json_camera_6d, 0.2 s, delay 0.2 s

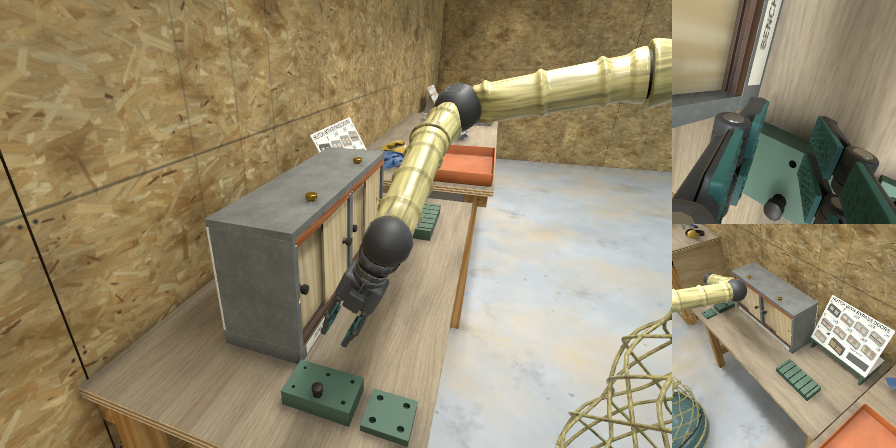R 9 210 775, -35 78 52, 86 49 -15, 35. Base. Camera 632, -1 -91 -42
{"arm": {"position": [0.009, 0.210, 0.775], "rotation": [0.370, -0.394, 0.841, 0.861, 0.486, -0.151], "gripper": 0.035}, "base": [0.000, 0.000, 0.000]}

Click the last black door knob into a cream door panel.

{"arm": {"position": [-0.024, 0.251, 0.715], "rotation": [0.364, -0.393, 0.844, 0.928, 0.236, -0.290], "gripper": 0.035}, "base": [0.000, 0.000, 0.000]}
